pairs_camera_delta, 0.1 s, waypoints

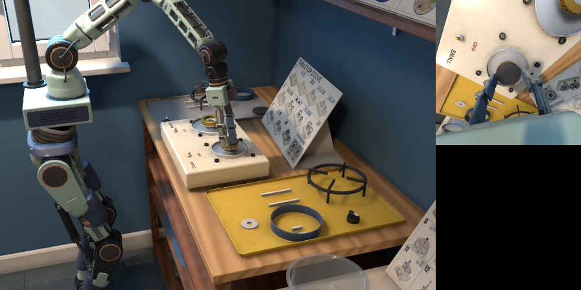R 35 -29 1680, 17 91 38, 35 -42 84, 62. Base. Camera 1667, -1 -90 -44

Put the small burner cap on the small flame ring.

position x=+0 y=+1 z=+0 rotation rx=+0.0 ry=+0.7 rz=+0.1 grip=+14 | base forward=+0 left=+0 turn_left=+0.0
